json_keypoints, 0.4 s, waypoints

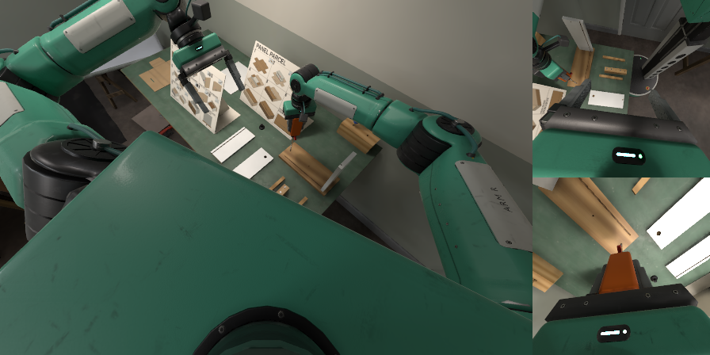R 604 163 199, 0 -1 -100, -61 79 -1, 42. L 396 316 441, -20 -61 -77, -95 32 -1, 108. Base. Head 28 65. Camera 108 32 772, 37 20 -91, 48 -88 0
{"right": {"points": [603.7, 164.1, 318.8, 622.8, 138.4, 199.0, 584.8, 187.2, 198.5]}, "left": {"points": [420.0, 389.4, 533.3, 335.3, 336.5, 441.0, 456.5, 295.7, 441.7]}, "base": [0.0, 0.0, 0.000], "head": [0.495, 1.130]}

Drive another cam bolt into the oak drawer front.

{"right": {"points": [603.7, 163.6, 314.6, 619.2, 142.2, 194.7, 587.3, 183.6, 194.6]}, "left": {"points": [420.4, 389.6, 533.1, 335.6, 336.7, 440.9, 456.8, 295.9, 441.6]}, "head": [0.498, 1.128]}
